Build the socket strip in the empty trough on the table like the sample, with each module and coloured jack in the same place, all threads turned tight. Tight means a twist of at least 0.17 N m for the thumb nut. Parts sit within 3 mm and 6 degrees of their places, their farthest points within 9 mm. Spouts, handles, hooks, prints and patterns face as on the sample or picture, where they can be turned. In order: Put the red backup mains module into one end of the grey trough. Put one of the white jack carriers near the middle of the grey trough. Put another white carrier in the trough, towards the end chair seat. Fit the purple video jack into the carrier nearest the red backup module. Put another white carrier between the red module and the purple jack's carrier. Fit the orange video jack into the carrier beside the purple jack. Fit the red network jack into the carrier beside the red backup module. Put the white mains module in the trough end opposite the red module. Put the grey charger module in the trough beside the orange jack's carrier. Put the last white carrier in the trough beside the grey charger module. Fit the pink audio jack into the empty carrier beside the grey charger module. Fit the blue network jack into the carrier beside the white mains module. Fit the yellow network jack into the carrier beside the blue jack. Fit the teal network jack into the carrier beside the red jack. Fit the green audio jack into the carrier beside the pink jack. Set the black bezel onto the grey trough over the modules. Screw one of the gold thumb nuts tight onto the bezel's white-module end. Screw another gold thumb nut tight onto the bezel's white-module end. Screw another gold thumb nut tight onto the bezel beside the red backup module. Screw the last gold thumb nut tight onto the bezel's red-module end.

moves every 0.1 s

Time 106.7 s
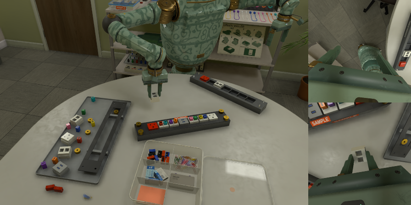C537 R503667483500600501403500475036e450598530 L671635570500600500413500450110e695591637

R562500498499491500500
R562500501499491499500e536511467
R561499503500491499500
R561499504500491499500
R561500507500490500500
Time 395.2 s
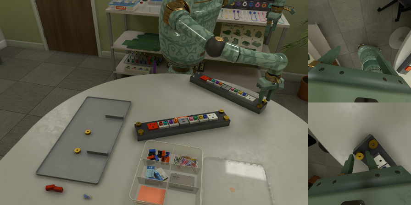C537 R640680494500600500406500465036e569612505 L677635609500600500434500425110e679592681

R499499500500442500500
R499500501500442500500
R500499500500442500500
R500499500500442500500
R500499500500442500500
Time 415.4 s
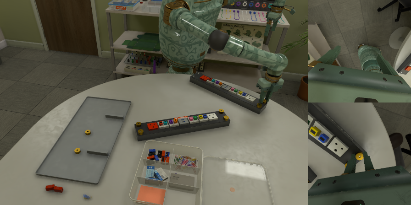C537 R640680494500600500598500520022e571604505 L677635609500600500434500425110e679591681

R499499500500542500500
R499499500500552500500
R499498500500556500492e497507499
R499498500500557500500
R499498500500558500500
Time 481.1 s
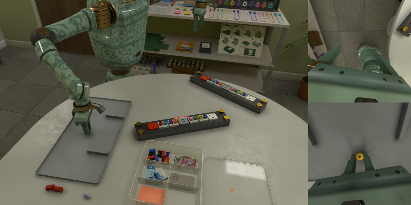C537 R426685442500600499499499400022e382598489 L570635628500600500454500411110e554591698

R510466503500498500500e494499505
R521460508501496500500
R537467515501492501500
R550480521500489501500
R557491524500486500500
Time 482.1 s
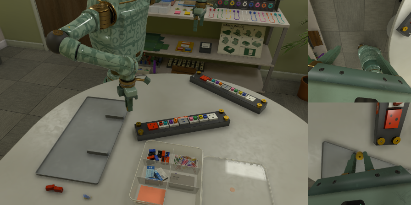C537 R474670465499600500544500410022e403597477 L570635628500600500454500411110e554591698

R552499535500482499500
R551499535501482499500
R550499537501482500500e551499491
R549500538500482500500
R548499539500482499500
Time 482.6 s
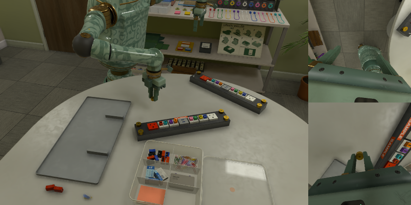C537 R499671483499600500569500428022e430597472 L570635628500600500454500411110e554592698

R547499541501483499500
R545499542501483499500
R544499544500482500500
R543499545500482500500
R542499546500482499500
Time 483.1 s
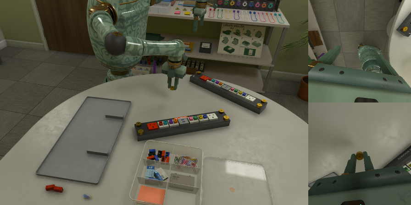C537 R526670509499600500590501457022e460598477 L570635628500600500454500411110e554592698

R541499548501482499500
R539499549501482499500
R538500549500482499500
R537500550500483499500
R535499551500485499500
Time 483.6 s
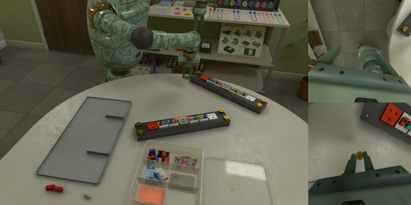C537 R547670536499600500599501489022e486599494 L570635628500600500454500411110e554592698

R533499551500488499500
R529504545500492499500
R523509537501495499500
R513513522
R505513509500499499500
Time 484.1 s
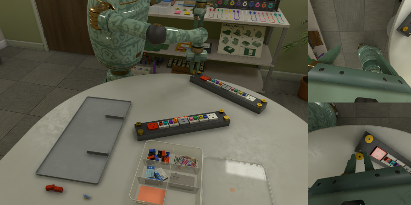C537 R558674556500600501600500500022e501602514 L570635628500600500454500411110e554592698

R501509501
hold
hold
hold
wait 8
R500500500
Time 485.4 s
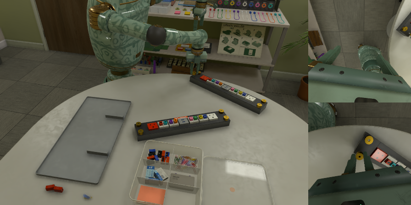C537 R559676555500600500600500501022e501604515 L570635628500600500454500411110e554592698

R500503500
R500505501
R500505501
R500504499
R499504499
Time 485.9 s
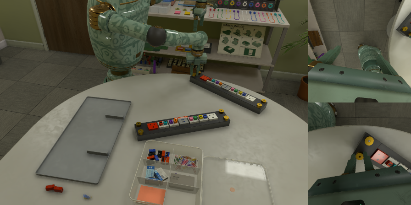C537 R559678555500600500600500501022e501605515 L570635628500600500454500411110e554592698

R499504499
R500506500
R500505500
R500499500
hold
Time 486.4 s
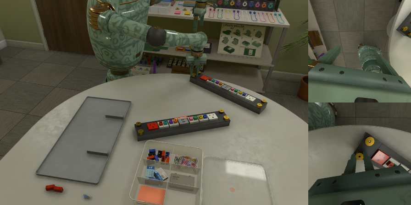C537 R559679555500600500600500501022e501606516 L570635628500600500454500411110e554592698

hold
hold
hold
hold
R500499499500514500500
R500499499500529500500
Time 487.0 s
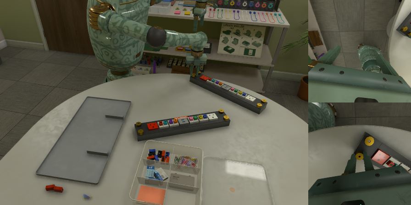C537 R559679555500600501600500493022e501606515 L570635628500600500454500411110e554592698

R500499499500541500500
R500499500500550500500
R500499500499554500500
R500499500500554500500
R500499500500554500500
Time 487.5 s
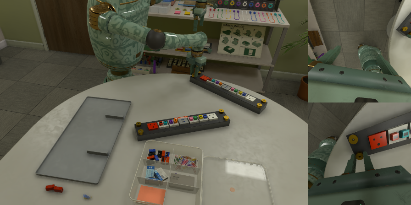C537 R559679555500600501556501417022e500609515 L570635628500600500454500411110e554592698

R500499500500555500500
R500499500500555500500e497512500
R500499500499554500500
R500499500499554500500
R500499500500555500500
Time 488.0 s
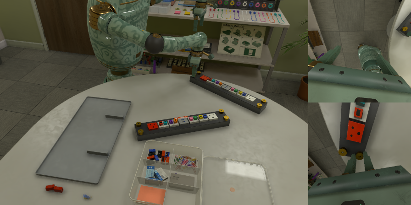C537 R559679555500600500460500408022e499615515 L570635628500600500454500411110e554592698

R500499500500555500500
R501499500499554500500
R501499500499554500500
R501499500500554500500
R500499500500554500500e499505501
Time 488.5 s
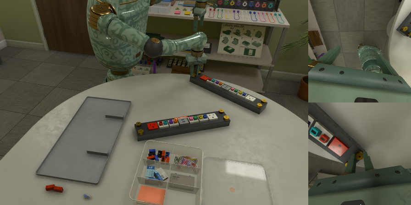C537 R559680555500600501401500486022e498620516 L570635628500600500454500411110e554592698

R500499500500554500500e500500500
R500499500500555500500e501498500
R501499500499553500500
R501499500500547500500
R501499500500537500500
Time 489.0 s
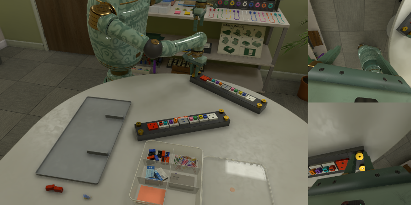C537 R559680555500600500433499574022e497621517 L570635628500600500454500411110e554592698

R501499500500521500500
hold
R501499500500501499500
hold
hold
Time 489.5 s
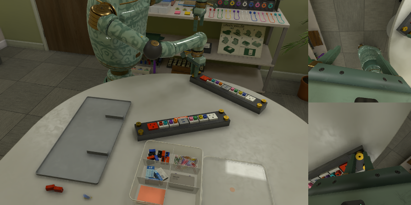C537 R559680555499600500449499586022e497622517 L570635628500600500454500411110e554592698

R500499500500484499513
R499499500500468499500
R498500500500454500500
R499500500500445500500
R500499500501440500500
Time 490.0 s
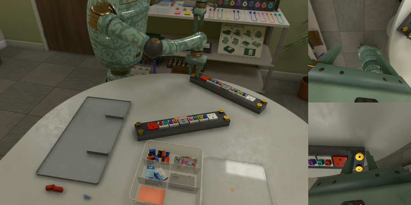C537 R559680555500600500408500539035e498618516 L570635628500600500454500411110e554592698

R499500500501440500500
R499500500500440500500
R500499500500441500500
R500499501500441500500
R500499500501440500500
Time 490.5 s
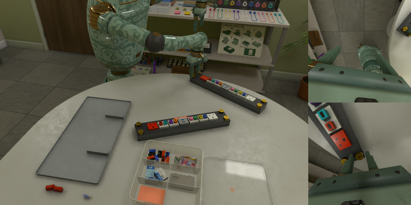C537 R559680555500600500424500434035e499612515 L570635628500600500454500411110e554592698

R500499500501440500500
R500499500500440500500
R500499500500441499500
R499499500501440500500
R499500500501440500500
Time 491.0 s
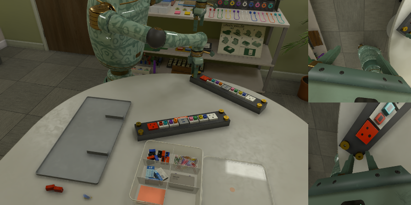C537 R559680555500600500526500403035e501606515 L570635628500600500454500411110e554592698

R500500500500441500500
R500499501500441500500
R500499501501440500500
R500499500501440500500
R499499499500441500500
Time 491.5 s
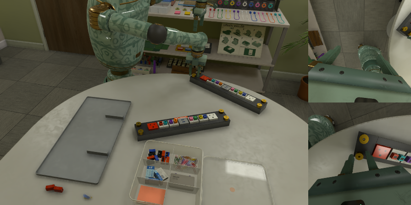C537 R559680555500600501598500481035e502602517 L570635628500600500454500411110e554592698

R499499500500441500500
R500499500501440500500e501498501
R500500500501440500500
R499500500500442500500
R499499500500449500500
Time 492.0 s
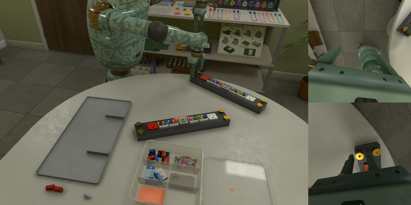C537 R559680555500600500561500579035e502600517 L570635628500600500454500411110e554592698

R500499500500459500500
R500500500500477500500
R499500500500492500500
hold
hold
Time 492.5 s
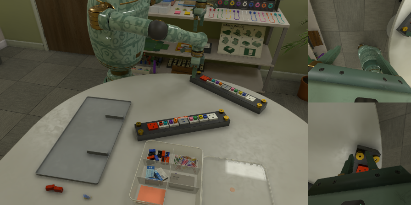C537 R559680555500600500527500596035e502599518 L570635628500600500454500411110e554592698

R499499501500515500480
R499499501500531500500
R499500501500545500500
R499500500500554500500
R500500500500558500500
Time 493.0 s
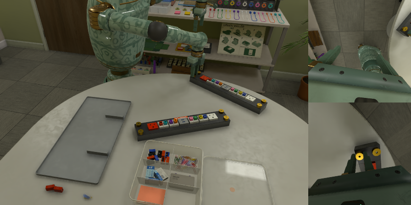C537 R559680555500600501578500563022e502600517 L570635628500600500454500411110e554592698

R500500500499559500492
R500500500499560500500
R500500500500560500500
R500500500500559500500e498510497
R500500500500560500500
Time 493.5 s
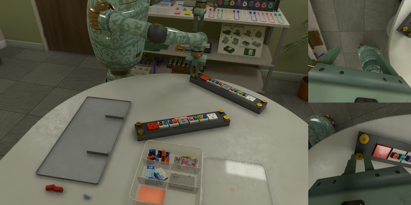C537 R559680555500600500591500459022e502603516 L570635628500600500454500411110e554592698

R500500500500560500500
R500500500500559500500
R500500500500559500500
R500500500499559500500
R500500500499559500500
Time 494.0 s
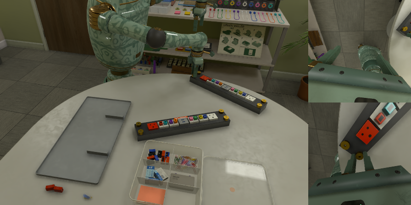C537 R559680555500600501504501400022e501607515 L570635628500600500454500411110e554592698

R499500500500559500500
R499500500500559500500
R499500500499560500500
R499500500499560500500e497513501
R499500500500560500500
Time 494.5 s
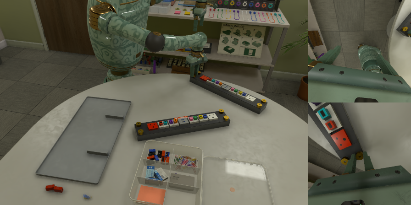C537 R559680555500600500412500452022e499613515 L570635628500600500454500411110e554592698

R499500500500559500500
R499500500500559501500
R499500500500559501500
R499500500500558500500
R499500500500550500500
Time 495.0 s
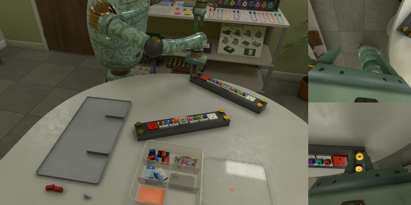C537 R559680555500600500417500556022e498619516 L570635628500600500454500411110e554592698

R499500500500540500500
R499500500500524500500
hold
hold
hold
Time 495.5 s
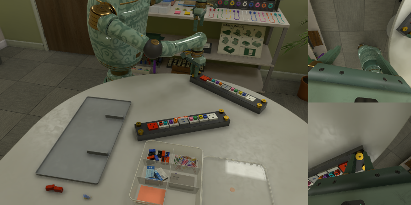C537 R559680555500600500444500583022e497621516 L570635628500600500454500411110e554592698

R499499500500485500513
R499499500500468500500
R499499500500454500500
R499499500500446500500
R500499500500442500500
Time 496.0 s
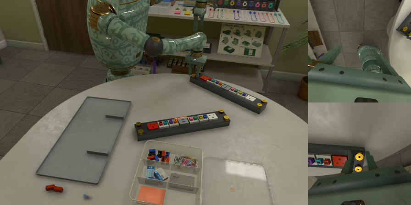C537 R558680555500600500406500535035e498617515 L570635628500600500454500411110e554592698

R500499500500440500500
R500499501501440500500
R500499500501440500500
R500500500500440500500
R500499500500440500500e502493501
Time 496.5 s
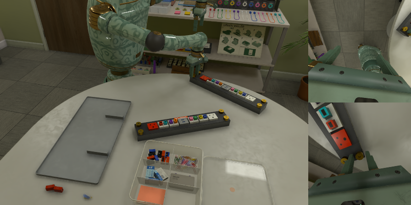C537 R559680555500600500427500431035e500611515 L570635628500600500454500411110e554592698

R499499500500441500500
R500499500500441500500
R500500500501440500500
R500500500501440500500
R499499500501440500500
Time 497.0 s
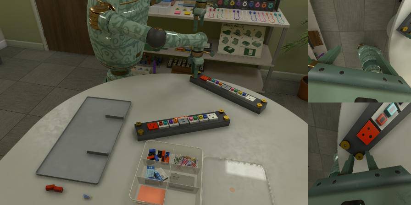C537 R559680555500600500529501404035e501606516 L570635628500600500454500411110e554592698

R499499500500440500500
R500499500500440499500
R500499501501440500500
R500499500501441500500
R500500500501441500500
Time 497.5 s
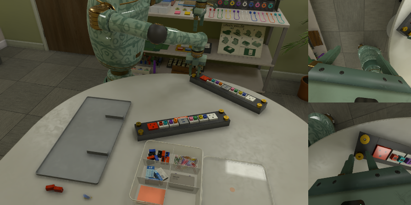C537 R559680555500600501599500484035e502602516 L570635628500600500454500411110e554592698

R499500500500440500500
R499499500500440500500
R498499501500441500500
R499499501500442500500
R499499501501449500500
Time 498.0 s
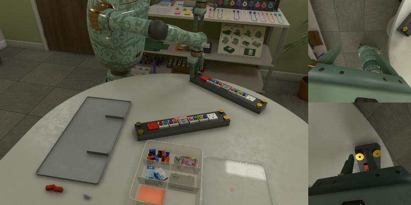C537 R559680556500600500559500581035e503599518 L570635628500600500454500411110e554592698

R499500500501459500500
R499500500500476500500
R500499500
hold
hold
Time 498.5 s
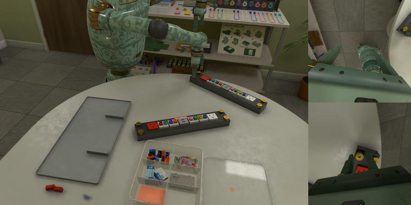C537 R559680556500600500523500597035e503598518 L570635628500600500454500411110e554592698

R500499500500515500480
R500499500500531500500e499506498
R500500500500545500500
R500500500500555500500
R500500499499559500500
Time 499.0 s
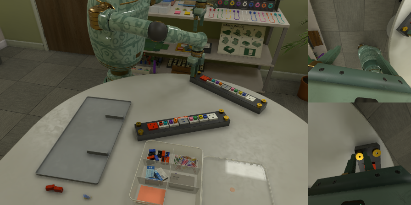C537 R559680556500600501575500566022e502600517 L570635628500600500454500411110e554592698

R500500499499560500492
R500500499500560500500
R500500499500560500500
R500500499499559500500
R500500499499560500500
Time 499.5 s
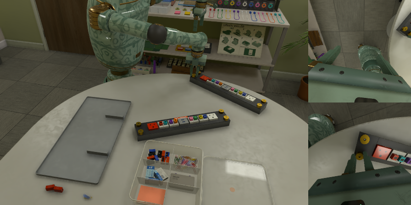C537 R559680556500600501592500462022e502603516 L570635628500600500454500411110e554592698

R499500499500560500500
R499500499500560500500
R499500499499560501500
R499500500499560501500e498511500
R499499500499559500500
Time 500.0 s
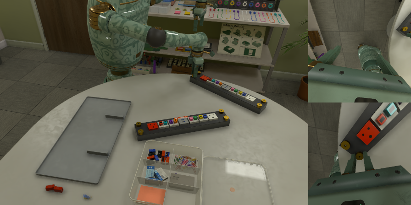C537 R559680555500600500506500400022e501607516 L570635628500600500454500411110e554592698

R499499500500559500500
R498499500500560500500
R498499500499560500500
R498499500500560501500
R498499500500559501500
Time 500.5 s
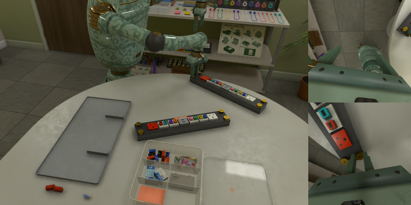C537 R559680555500600501413500450022e499612515 L570635628500600500454500411110e554592698

R498499500500559500500
R499499501500560500500
R499499501500560501500
R499499501500558501500
R499499501500551501500
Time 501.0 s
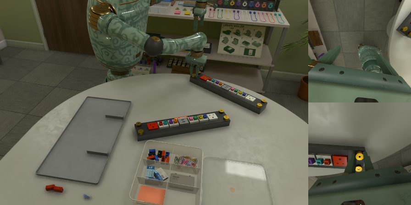C537 R559680555500600500416500555022e498618515 L570635628500600500454500411110e554592698

R499499500500541500500
R499499500500523500500
R499499500500508500500
hold
hold
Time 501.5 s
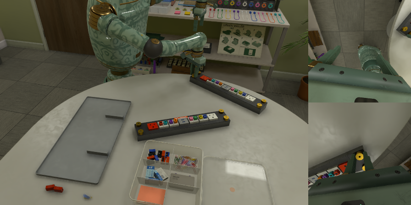C537 R559680555500600500443500582022e497620516 L570635628500600500454500411110e554592698

R499499500500485500513
R499499500500469500500e501496500
R499499500500455500500
R500499501500445500500
R500500500500441500500
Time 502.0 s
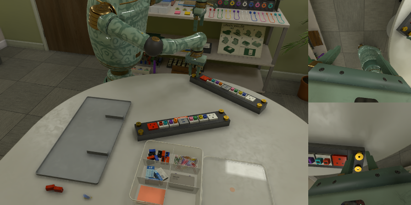C537 R558680555500600500406500533035e498617515 L570635628500600500454500411110e554592698

R500500500500441500500
R500499500501440500500
R500499500501440500500
R499500500500441500500
R500499500500440500500
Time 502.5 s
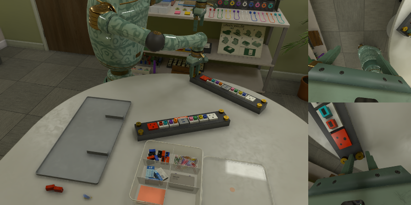C537 R559680555500600500428500431035e500611515 L570635628500600500454500411110e554592698

R500499500500440500500
R500499500501440500500
R499500500501440500500
R500499500501440499500
R500499500500440500500e501496500
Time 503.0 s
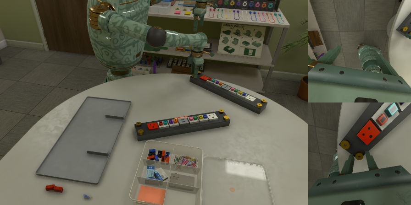C537 R559680555500600501531501405035e501605516 L570635628500600500454500411110e554592698

R500499500500440500500
R499500500501441500500
R499499500501440500500
R500499500500440500500
R500500501500441500500
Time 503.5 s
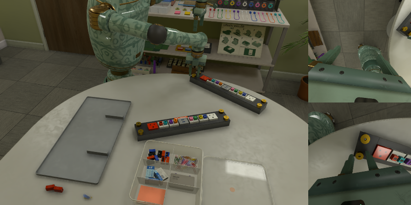C537 R559680555500600500599500486035e502602517 L570635628500600500454500411110e554592698

R500500500501441500500
R499499500501440500500
R499499500500440500500
R499499501500442500500
R500499501501449500500
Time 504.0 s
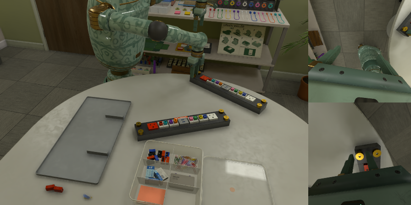C537 R559680555500600500557500582035e503599518 L570635628500600500454500411110e554592698

R499499501501459500500
R499499500500476500500
hold
hold
hold
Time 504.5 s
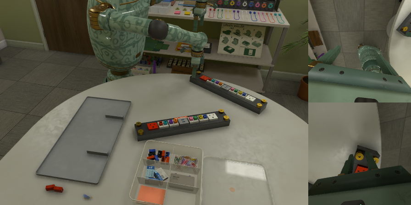C537 R559680556500600500522500598035e503598518 L570635628500600500454500411110e554592698

R500500500500515500480
R500500500500531500500
R500500500500545500500
R500500500500555500500
R500500500499559500492
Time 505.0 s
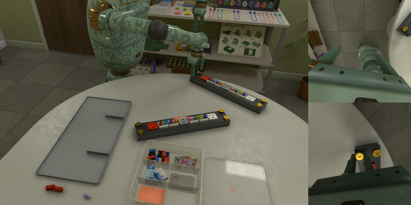C537 R559680555500600501575500567022e502599517 L570635628500600500454500411110e554592698

R500500500499557500500
R500500500500543500500e498507498
R500500500500529500500
R500500500500522500500
R500500500500520500500
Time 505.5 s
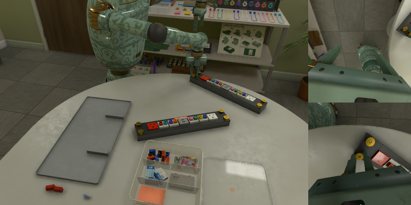C537 R559680555500600501600500499022e502602517 L570635628500600500454500411110e554592698

R500500500500519500500
R500500500499522500500
R500500500499536500500
R500500500500551500500
R500500500500558500500
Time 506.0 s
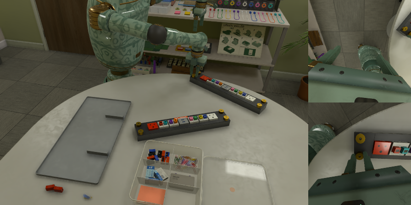C537 R559680555500600500582500443022e501603516 L570635628500600500454500411110e554592698

R500500500500560500500
R499500500500560500500
R499500500499559500500
R499500500499560500500
R499500500500560500500e497512498
